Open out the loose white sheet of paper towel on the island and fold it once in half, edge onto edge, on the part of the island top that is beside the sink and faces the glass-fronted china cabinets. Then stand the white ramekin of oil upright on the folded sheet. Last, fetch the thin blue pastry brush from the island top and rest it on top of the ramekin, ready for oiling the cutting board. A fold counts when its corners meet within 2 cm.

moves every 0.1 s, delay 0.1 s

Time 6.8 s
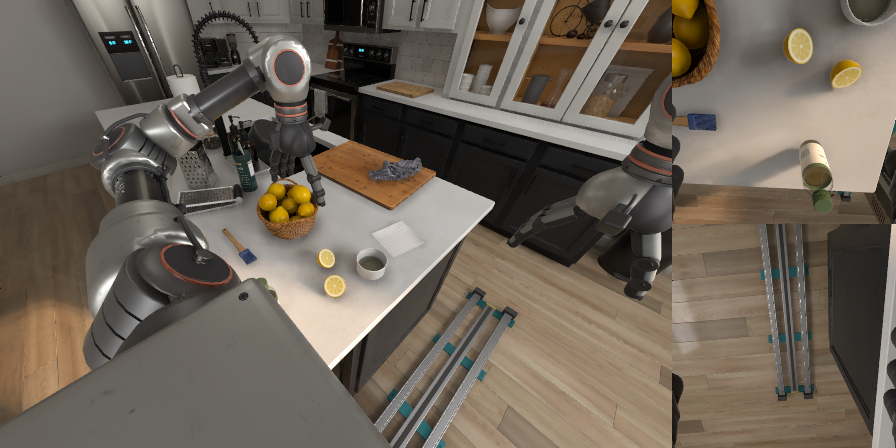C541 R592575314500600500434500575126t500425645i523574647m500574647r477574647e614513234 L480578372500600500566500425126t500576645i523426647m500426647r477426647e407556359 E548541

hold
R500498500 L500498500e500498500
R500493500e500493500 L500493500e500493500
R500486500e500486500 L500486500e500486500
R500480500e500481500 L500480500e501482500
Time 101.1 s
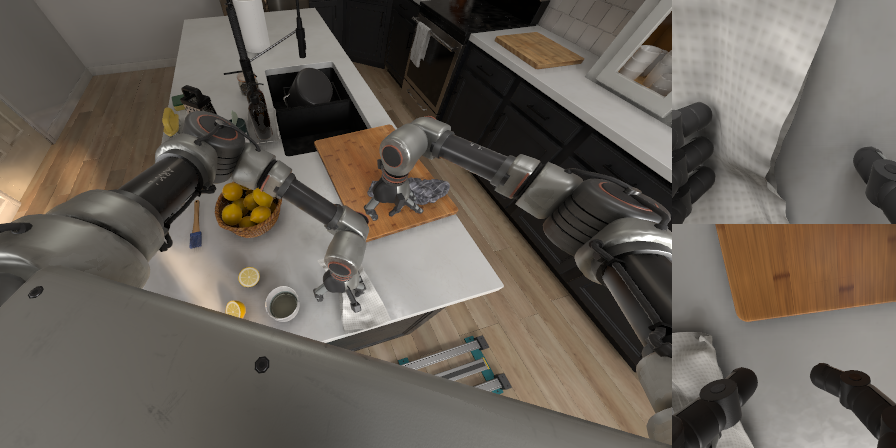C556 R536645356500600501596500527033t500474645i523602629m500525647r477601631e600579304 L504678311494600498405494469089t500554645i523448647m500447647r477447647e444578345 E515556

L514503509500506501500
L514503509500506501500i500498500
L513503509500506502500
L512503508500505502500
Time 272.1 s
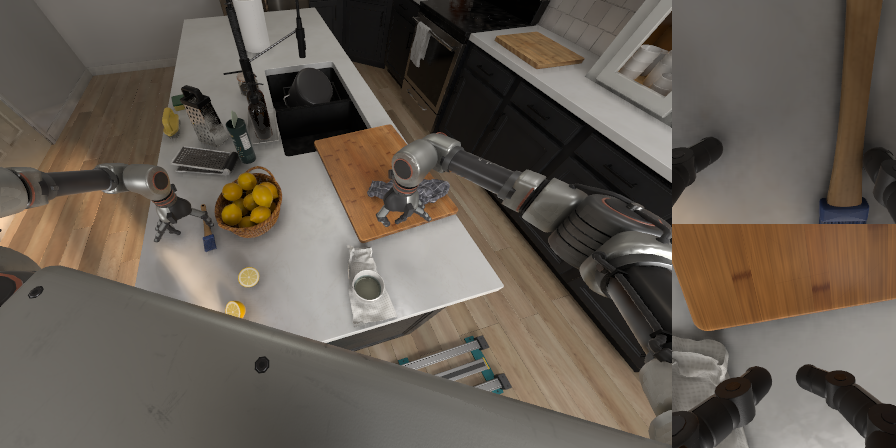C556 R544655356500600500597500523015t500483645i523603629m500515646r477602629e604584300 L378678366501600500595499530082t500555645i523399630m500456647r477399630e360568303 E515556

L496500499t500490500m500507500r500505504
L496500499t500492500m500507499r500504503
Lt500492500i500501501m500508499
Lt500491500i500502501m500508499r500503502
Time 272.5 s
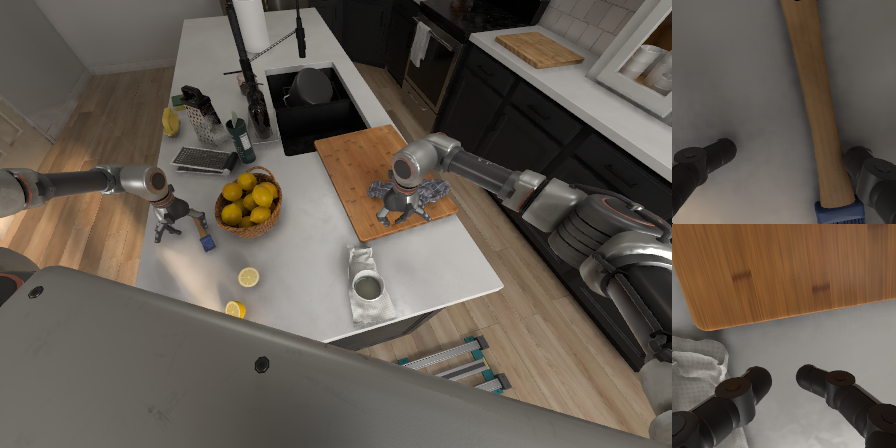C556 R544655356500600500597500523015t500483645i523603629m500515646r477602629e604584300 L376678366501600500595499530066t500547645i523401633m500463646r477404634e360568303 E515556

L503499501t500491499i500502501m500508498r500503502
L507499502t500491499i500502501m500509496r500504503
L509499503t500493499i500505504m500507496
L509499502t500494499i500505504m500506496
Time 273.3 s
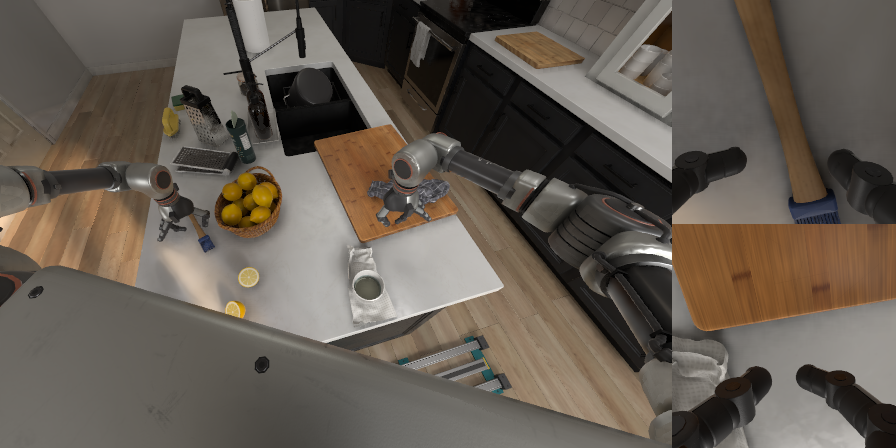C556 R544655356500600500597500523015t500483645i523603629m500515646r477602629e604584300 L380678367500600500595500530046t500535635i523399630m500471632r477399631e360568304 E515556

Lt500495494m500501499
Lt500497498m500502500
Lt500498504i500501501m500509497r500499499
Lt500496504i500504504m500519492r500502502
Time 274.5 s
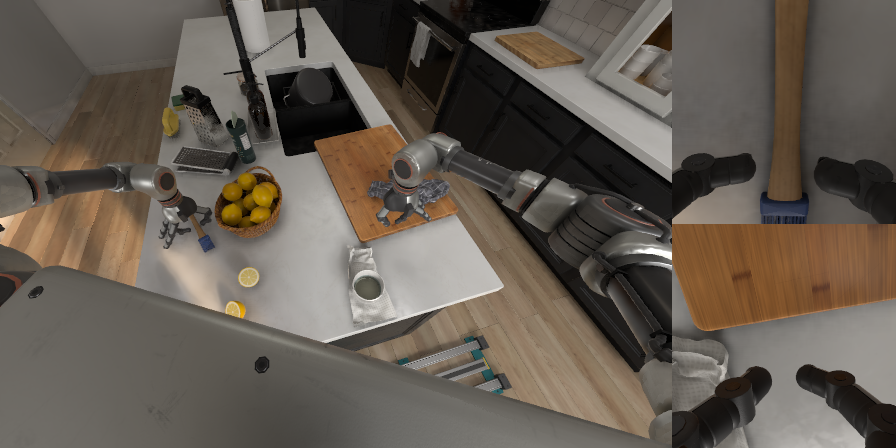C556 R544655356500600500597500523015t500483645i523603629m500515646r477602629e604584300 L383679366500600500581500558032t500526629i523397629m500476630r477400631e361569305 E515556

L500508500
L500507500
L500504500
hold
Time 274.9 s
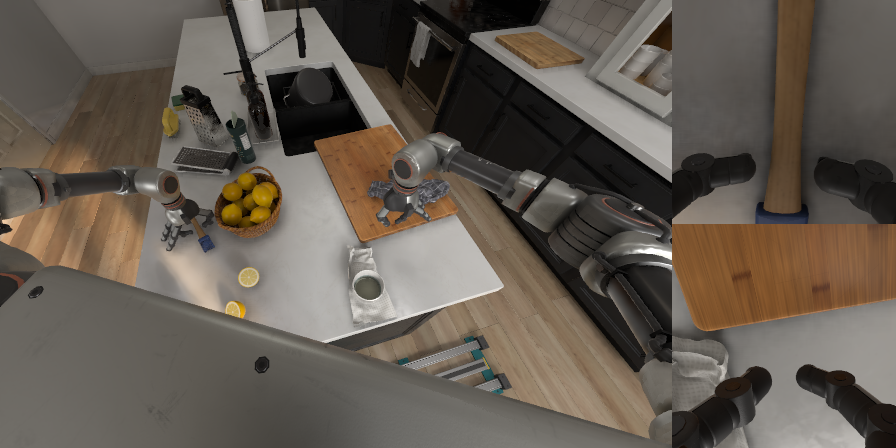C556 R544655356500600500597500523015t500483645i523603629m500515646r477602629e604584300 L383681366500600500581500559032t500526629i523397629m500476630r477400631e362570305 E515556

hold
L500500500
L500501500
L500502500
L500502500
L500502500
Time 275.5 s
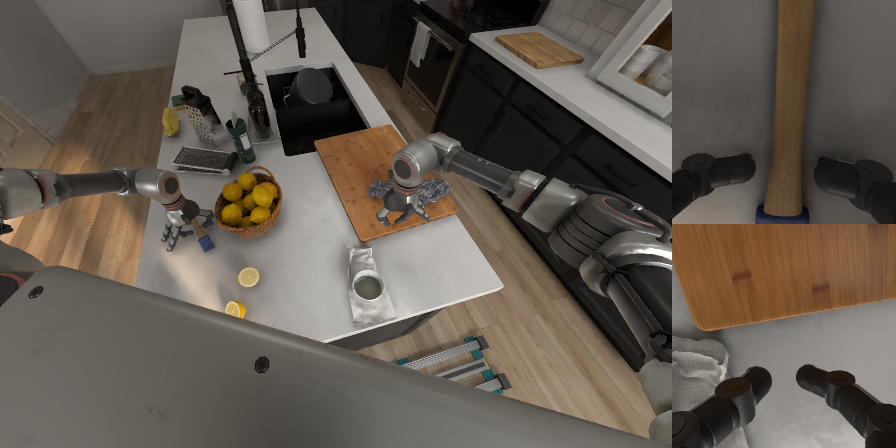C556 R544655356500600500597500523015t500483645i523603629m500515646r477602629e604584300 L383682366500600500581500559032t500526629i523397629m500476630r477400631e362571306 E515556

hold
hold
hold
Lt500494500m500505500r500498498
hold
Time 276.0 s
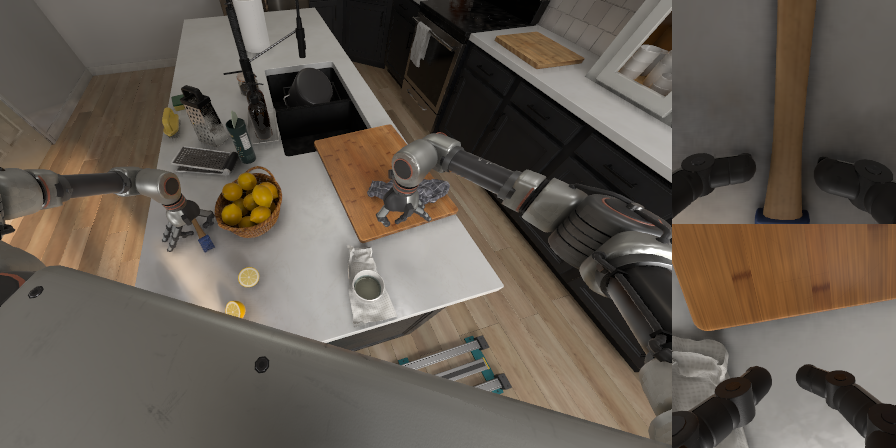C556 R544655356500600500597500523015t500483645i523603629m500515646r477602629e604584300 L383682366500600500581500559030t500525629i523397629m500477630r477400632e362571306 E515556

Lm500505500
Lt500497500m500505500r500497497
Lt500498500m500505500
Lt500497500m500505500
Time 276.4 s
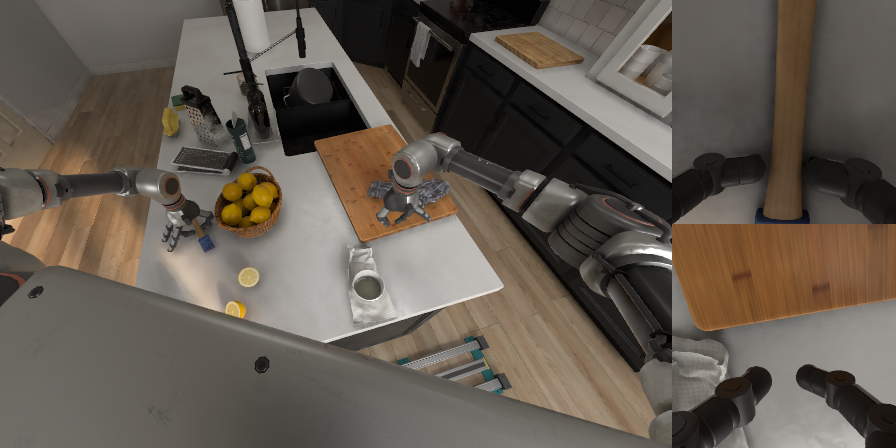C556 R544655356500600500597500523015t500483645i523603629m500515646r477602629e604584300 L383682366500600500581500559020t500521629i523397629m500483630r477401632e362571306 E515556

Lt500497500m500505500
Lt500496500m500505500
Lt500500499i500501501m500502499
Lt500498498i500503503m500504497r500498499
Li500505504r500501501
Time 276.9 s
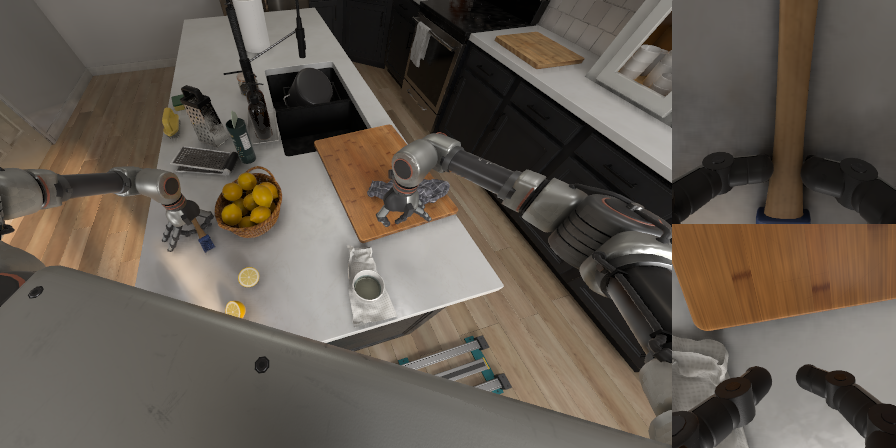C556 R544655356500600500597500523015t500483645i523603629m500515646r477602629e604584300 L382682366500600500581500559015t500519629i523398630m500487631r477401632e362571306 E515556

Lt500496498i500505504m500506497r500502502
Li500505504r500503503
Li500506505r500503502
Li500506504r500503502
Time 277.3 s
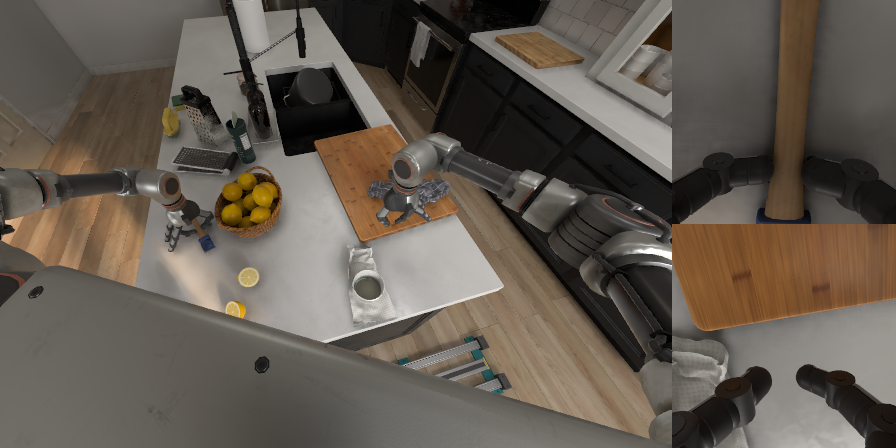C556 R544655356500600500597500523015t500483645i523603629m500515646r477602629e604584300 L383682366500600500581500559015t500519629i523404635m500487630r477404635e362571306 E515556

L500498500i500503502m500505498
L501494501
L500491501i500503502
L499489500
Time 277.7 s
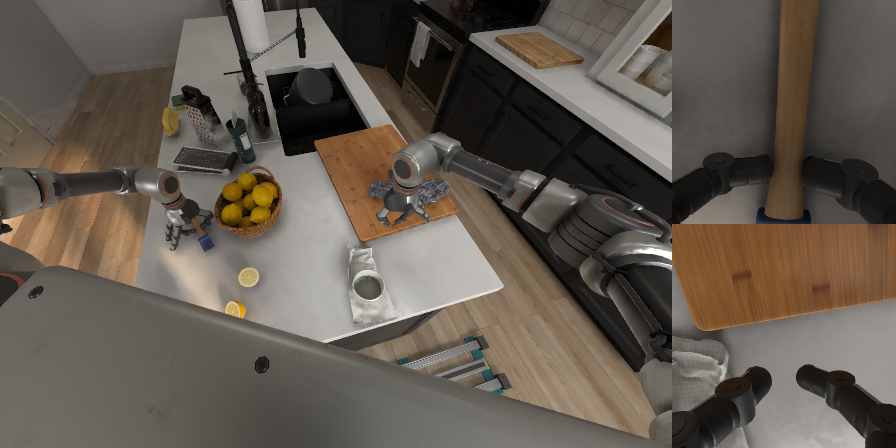C556 R544655356500600500597500523015t500483645i523603629m500515646r477602629e604584300 L383681366499600500581500559015t500519629i523407637m500487631r477409638e362570305 E515556

L499487498
L499483497i500503502m500506497
L499480497
L498477496
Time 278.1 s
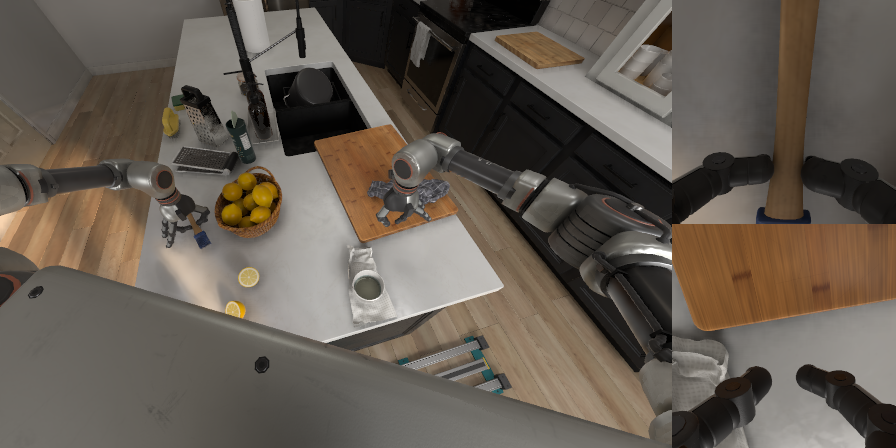C556 R544655356500600500597500523015t500483645i523603629m500515646r477602629e604584300 L382673365499600500581500559015t500519629i523411639m500487631r477409639e359566302 E515556

L498478495
L498481496500500499500
L499488498
L499495499
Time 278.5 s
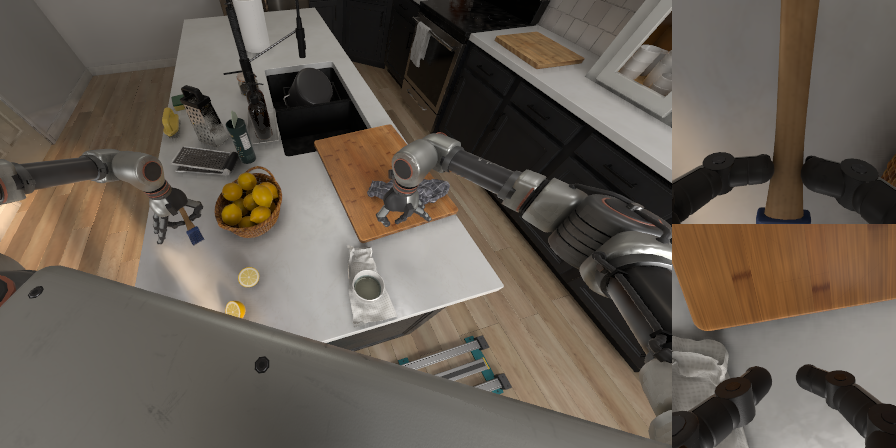C556 R544655356500600500597500523015t500483645i523603629m500515646r477602629e604584300 L381665364500600501581499559015t500519629i523411640m500487631r477409639e356562298 E515556

hold
hold
hold
L502491498
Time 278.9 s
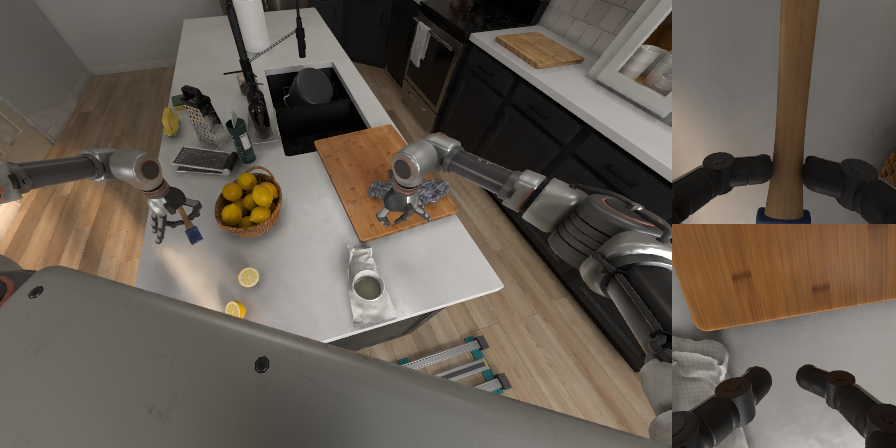C556 R544655356500600500597500523015t500483645i523603629m500515646r477602629e604584300 L381665363500600500581500559015t500519629i523411640m500487631r477409639e356562297 E515556

L504480496
L507467493
L512459490
L520459486
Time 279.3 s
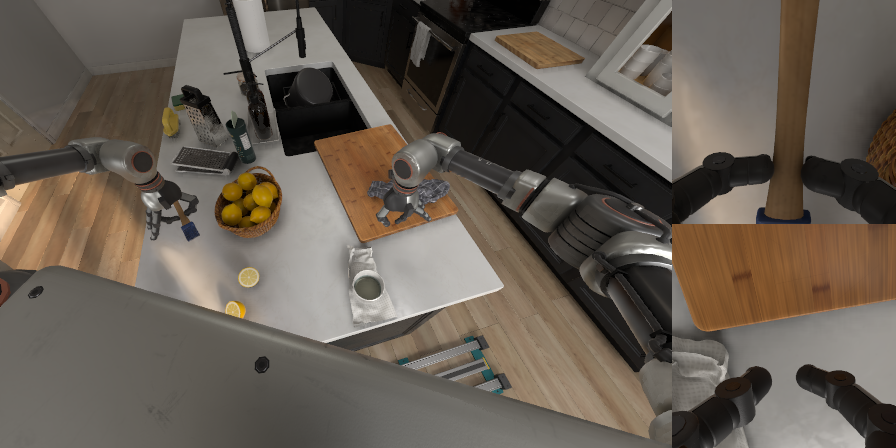C556 R544655356500600500597500523015t500483645i523603629m500515646r477602629e604584300 L384652361500600501581499559015t500519629i523411640m500487631r477409639e353558292 E515556

L530465482499501500500
L542475479499503500500
L552485476499504500500
L556492476499504500500
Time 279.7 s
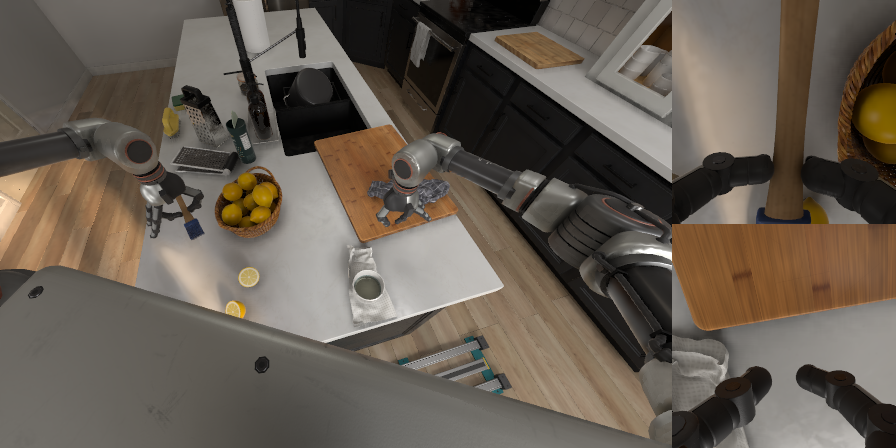C556 R544655356500600500597500523015t500483645i523603629m500515646r477602629e604584300 L398641353500600501582500557015t500519629i523411640m500487631r477409639e352556289 E515556

L557495475499503500500
L557497476499503499500
L557499478499503499500e517508532
L558502479499503500500e522508539
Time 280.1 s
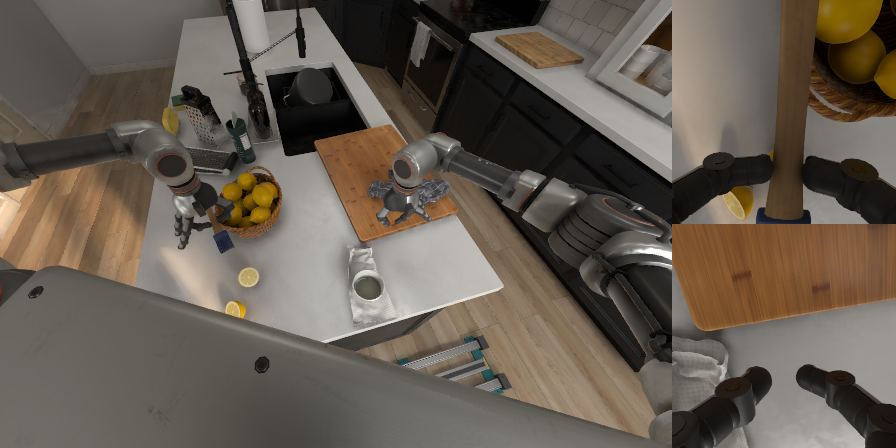C556 R544655356500600500597500523015t500483645i523603629m500515646r477602629e604584300 L423639342500600500585500553015t500519629i523411640m500487631r477409639e355558297 E515556

L559504481e528511543
L559506483499502499500e534514544
L559508483
L559509484500502500500
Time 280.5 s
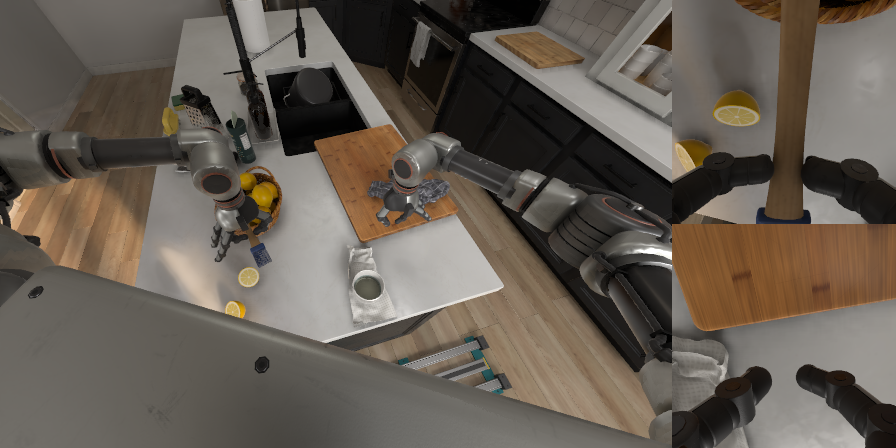C556 R544655356500600500597500523015t500483645i523603629m500515646r477602629e604584300 L452641333500600500587501550015t500519629i523411640m500487630r477409639e372565319 E515556

L558509484500502500500
L559509484500502499500
L559509484e559518532
L559509484500501499500e562515528
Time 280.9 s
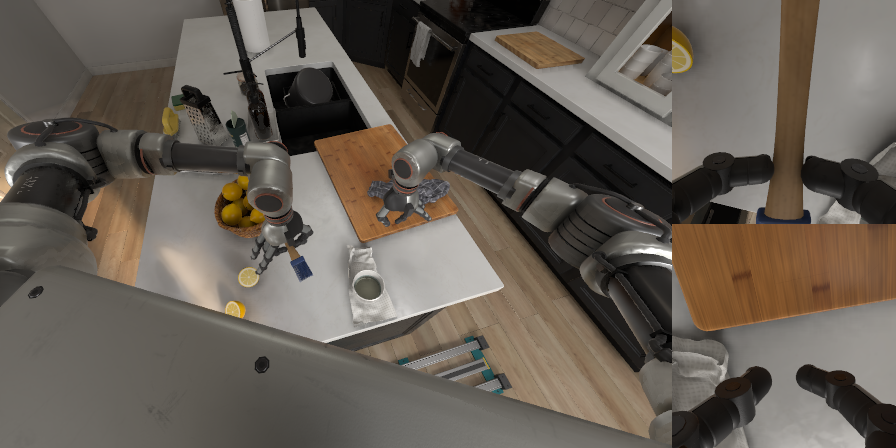C556 R544655356500600500597500523015t500483645i523603629m500515646r477602629e604584300 L474645327500600500588501548015t500519629i523411640m500487630r477409639e389572332 E515556

L557510484500502500500e563518521
L553512485e558519514
L548513486500501499500e552517508
L543515487e547515504
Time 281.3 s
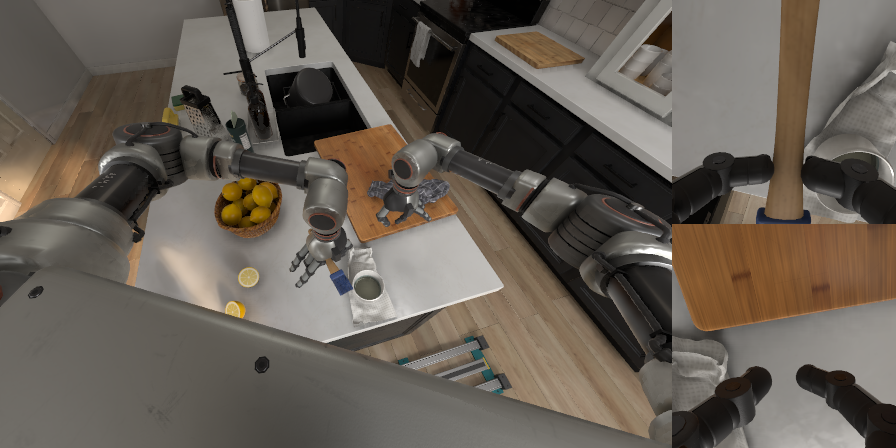C556 R544655356500600500597500523015t500483645i523603629m500515646r477602629e604584300 L500651319499600500589501546015t500519629i523411640m500487630r477409639e422581343 E515556

L541516488
L540516489
L537516490
L529514491
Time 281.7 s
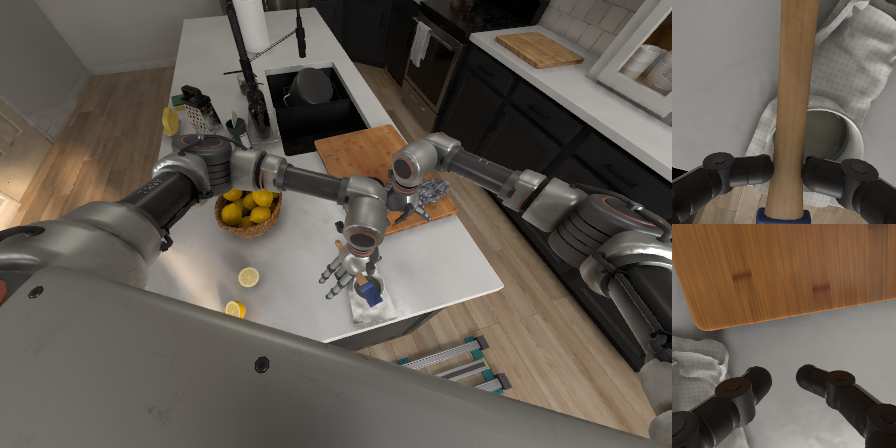C556 R544655356500600500597500523015t500483645i523603629m500515646r477602629e604584300 L516657314499600499589501546015t500519629i523411640m500487630r477409639e437586343 E515556

L520509494
L510505497
hold
hold
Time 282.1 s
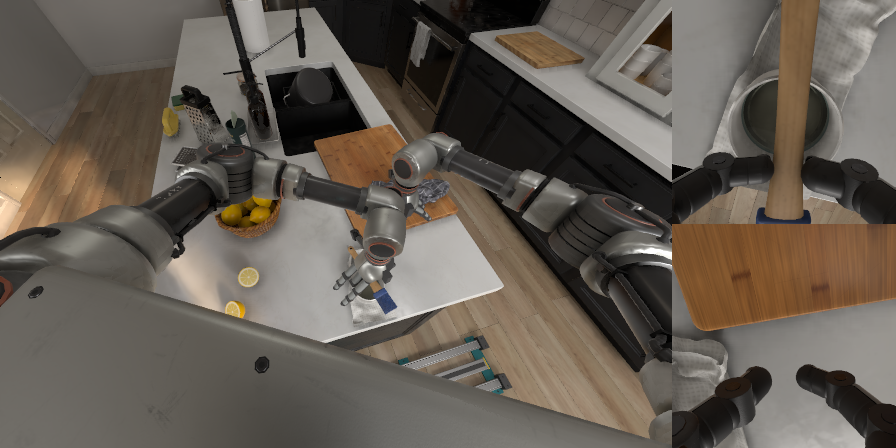C556 R544655356500600500597500523015t500483645i523603629m500515646r477602629e604584300 L524661312500600500589501546015t500519629i523411640m500487630r477409639e447590341 E515556

hold
L500504500
L499509500
L498512500
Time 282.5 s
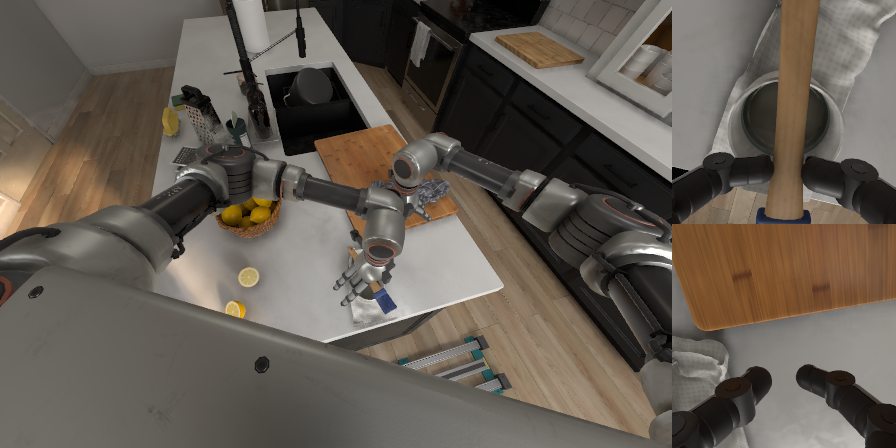C556 R544655356500600500597500523015t500483645i523603629m500515646r477602629e604584300 L523662312500600500589500546015t500519629i523411640m500487630r477409639e446591340 E515556

L498512501
L499510500501500499500
L500507500
L500506500
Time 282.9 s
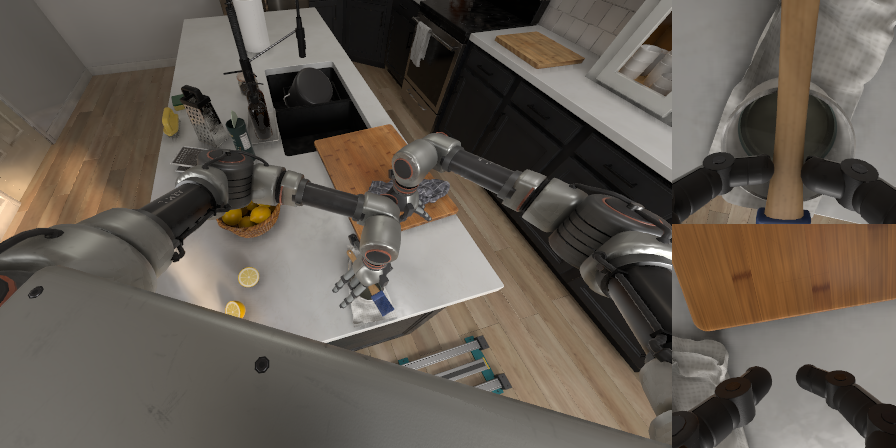C556 R544655356500600500597500523015t500483645i523603629m500515646r477602629e604584300 L523667312501600500589499546015t500519629i523411640m500487630r477409639e446593340 E515556

L500505500
L500503500
hold
hold
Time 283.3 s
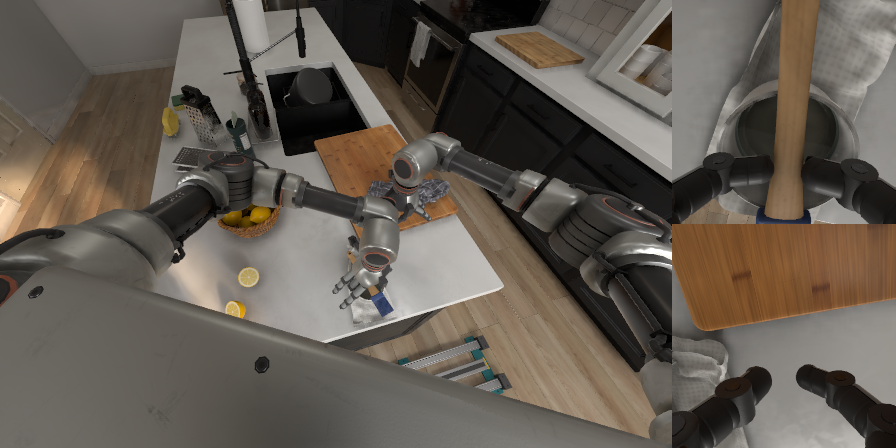C556 R544655356500600500597500523015t500483645i523603629m500515646r477602629e604584300 L523668312501600500589499546015t500519629i523411640m500487630r477409639e446594339 E515556

hold
L500501500499500501500
L500502500
L500502500
hold
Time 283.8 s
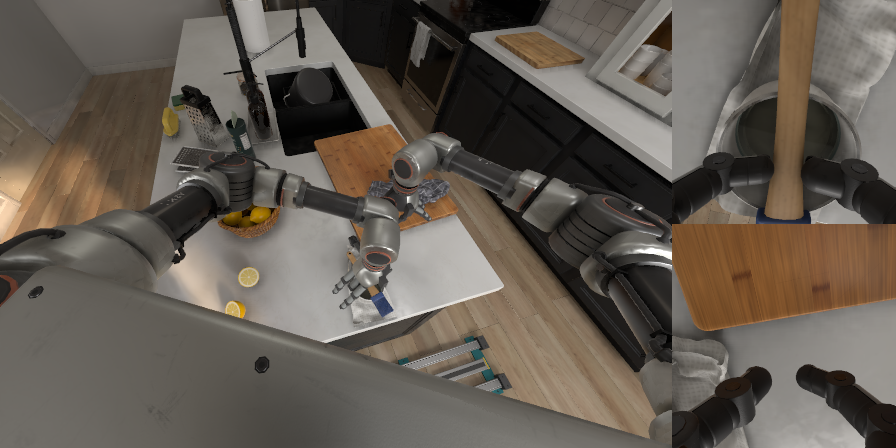C556 R544655356500600500597500523015t500483645i523603629m500515646r477602629e604584300 L523669312500600500589500546015t500519629i523411640m500487630r477409639e446594339 E515556

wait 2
Lt500498499m500503498r500498499
Lt500501500m500501500r500499500
Lm500499500
Lt500502500m500498500
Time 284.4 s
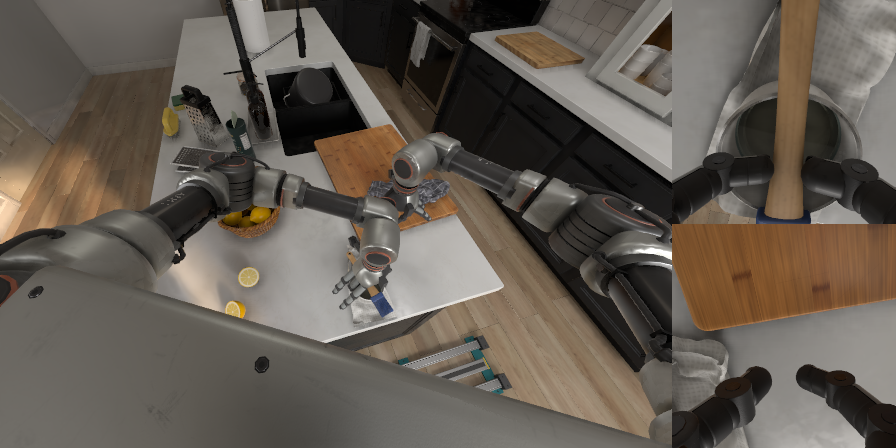C556 R544655356500600500597500523015t500483645i523603629m500515646r477602629e604584300 L523669312500600500589500546015t500519629i523411640m500487630r477409639e446594339 E515556

Lt500503500m500497500
Lt500505500i500495497m500493500r500495496
Lt500503500i500491493r500494496
Li500490492m500495500r500495497
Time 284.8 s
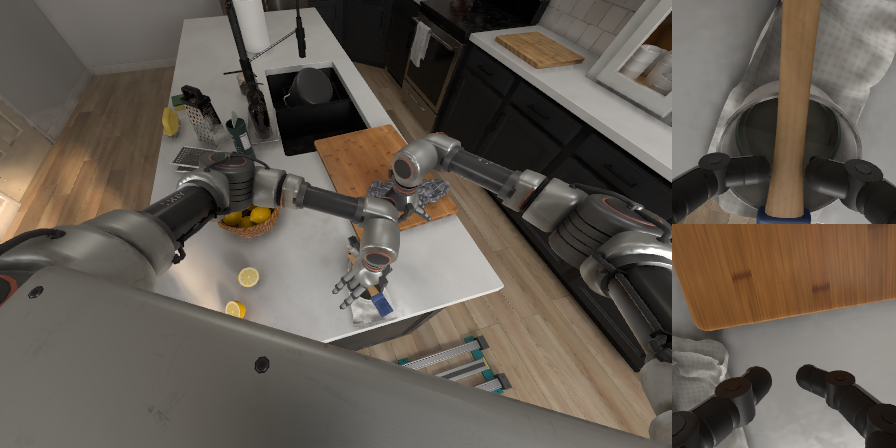C556 R544655356500600500597500523015t500483645i523603629m500515646r477602629e604584300 L523669312500600500589500546023t500523629i523408638m500482631r477409639e446594339 E515556

Li500492493r500491493
Li500494495r500492493
Lr500493494
hold
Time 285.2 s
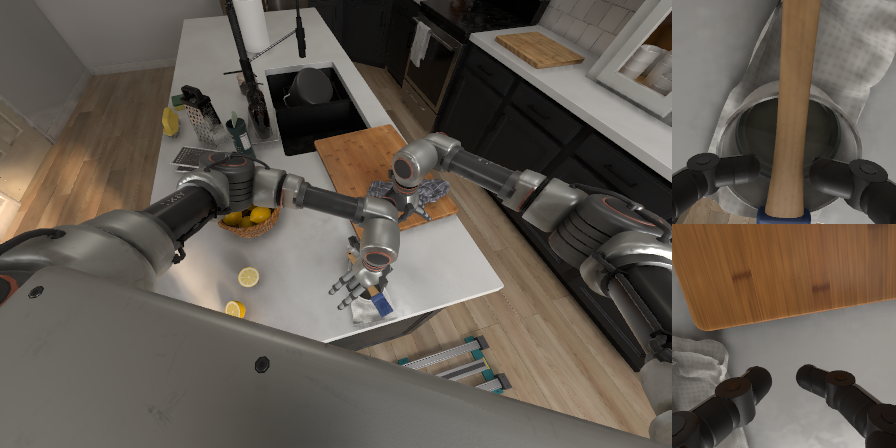C556 R544655356500600500597500523015t500483645i523603629m500515646r477602629e604584300 L523669312500600500589500546027t500524629i523399630m500479631r477402633e446594339 E515556

Lt500499500i500499499
Lr500497497
hold
L500496500r500497497
L500489500
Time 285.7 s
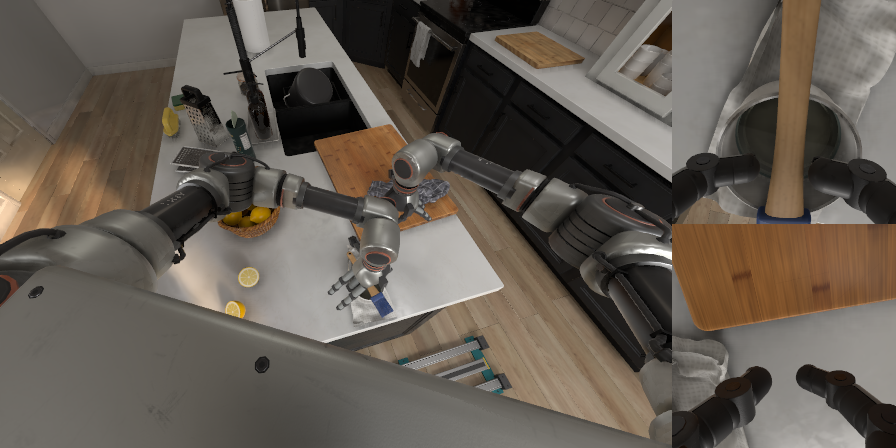C556 R544655356500600500597500523015t500483645i523603629m500515646r477602629e604584300 L523669312500600500589500546027t500523629i523398629m500479631r477400632e446594339 E515556

L500483500
L500480500
L499479500t500506500m500494500
L497479500t500511501m500489501
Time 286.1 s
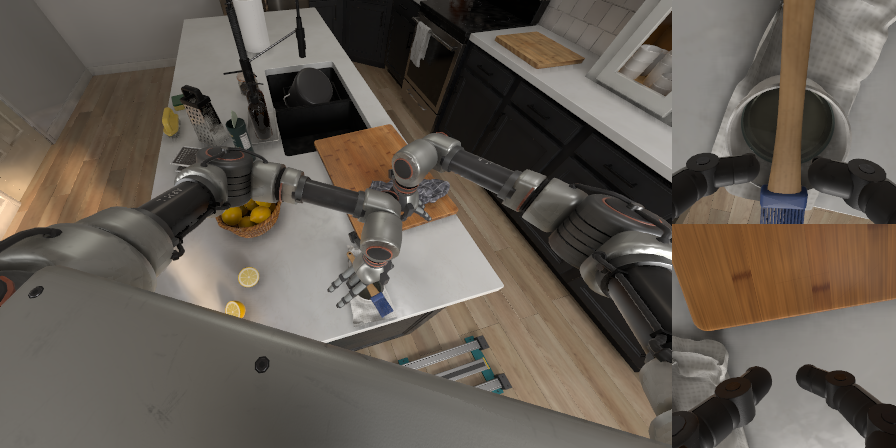C556 R544655356500600500597500523015t500483645i523603629m500515646r477602629e604584300 L523663312500600500589500546027t500523629i523398629m500479631r477400631e446591340 E515556

L490481501t500514506m500484508
L479482503t500516514m500482516
Rt500494500m500506500 L469483504t500518514m500487512
Rt500489500m500511500 L463485504m500490507
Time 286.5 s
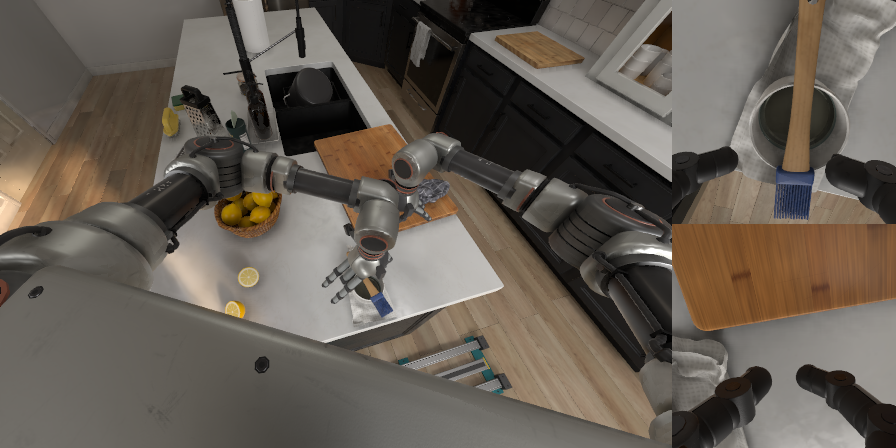C556 R544655356500600500597500523015t500483645i523603629m500516646r477602629e604584300 L516653313500600500589500546063t500539638i523398629m500458643r477400631e437585343 E515556

Rt500484500m500516500 L461486504t500508504
Rt500482500m500518500 L461485505
Rt500481500m500518500 L467487504
Rt500481500m500517500 L476491503
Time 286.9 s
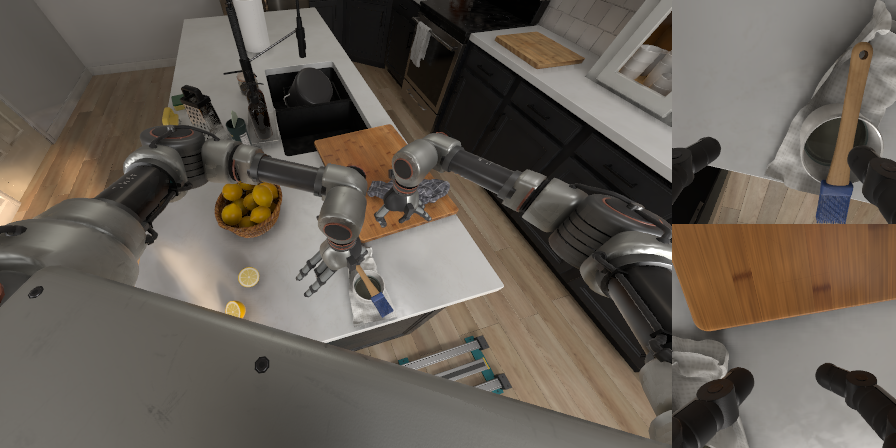C556 R544655356500600500597500523044t500469645i523603629m500531647r477602629e604584300 L502647315500600500589500546082t500551646i523398629m500452647r477400631e424581343 E515556

Rm500512500 L486495502
L494498501
hold
hold
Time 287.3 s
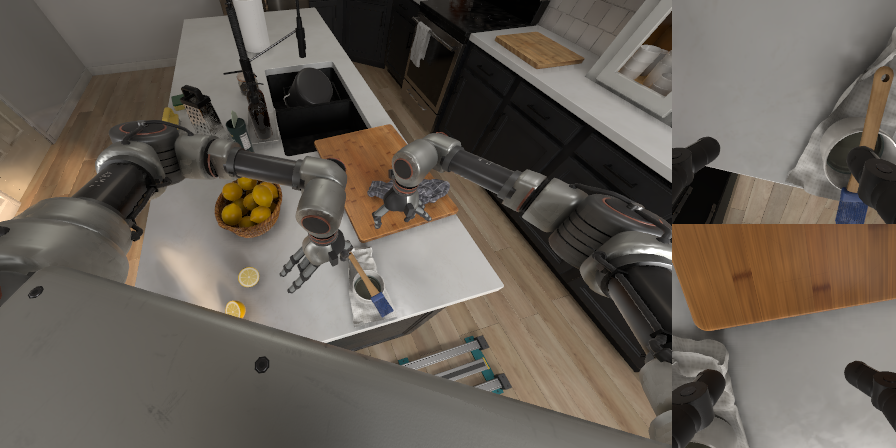C556 R544655356500600500597500523078t500452645i523603629m500547647r477602629e604584300 L494644316500600500589500546081t500550645i523398629m500451647r477400631e416579342 E515556

hold
hold
hold
hold
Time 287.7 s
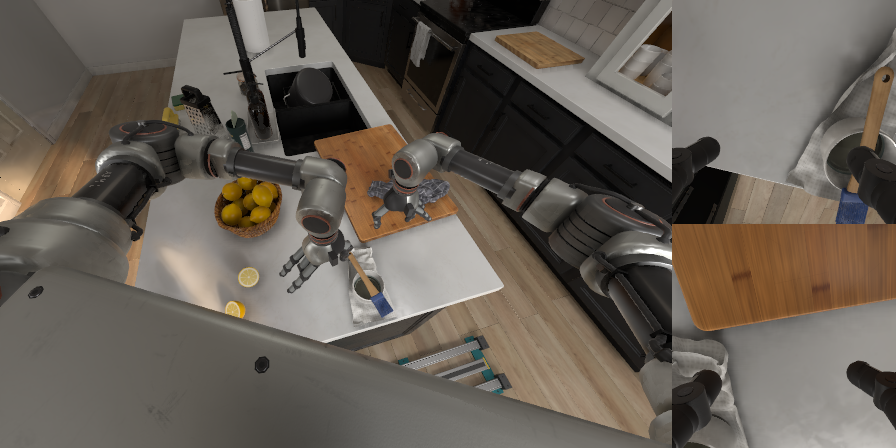C556 R544655356500600500597500523080t500450645i523603629m500548647r477602629e604584300 L494645316500600500589500546081t500550645i523398629m500451647r477400631e416579342 E515556

hold
hold
hold
hold
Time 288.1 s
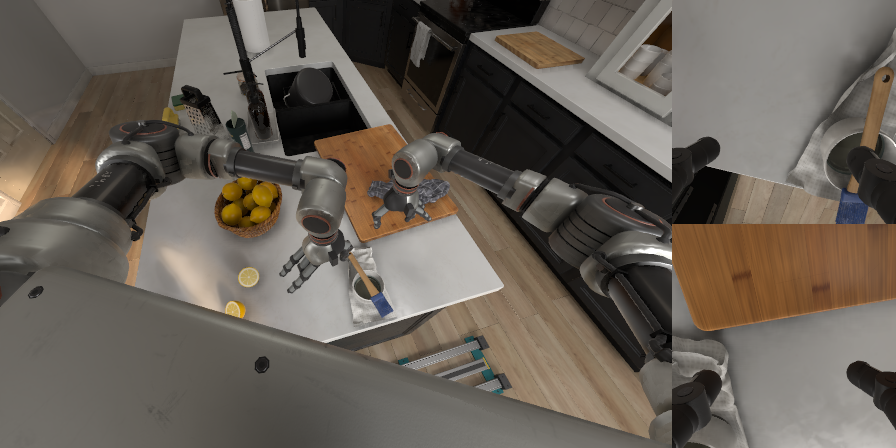C556 R544655356500600500597500523080t500450645i523603629m500548647r477602629e604584300 L494645316500600500589500546081t500550645i523398629m500451647r477400631e416579342 E515556

hold
hold
hold
hold
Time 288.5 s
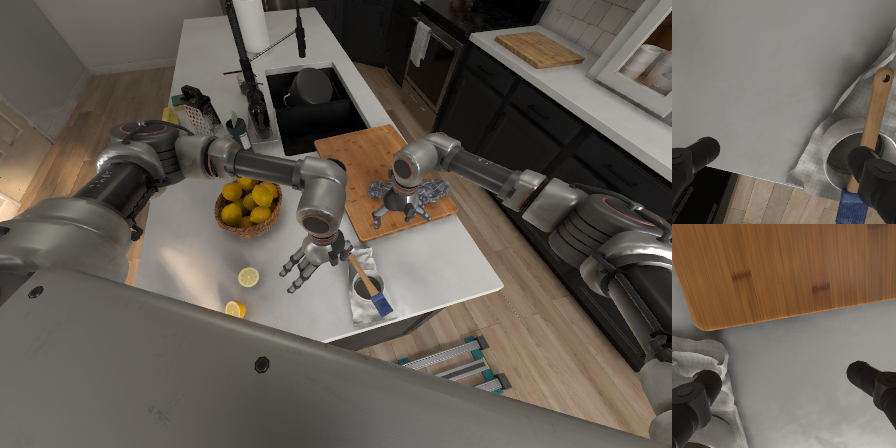C556 R544655356500600500597500523080t500450645i523603629m500548647r477602629e604584300 L494645316500600500589500546081t500550645i523398629m500451647r477400631e416579342 E515556

done
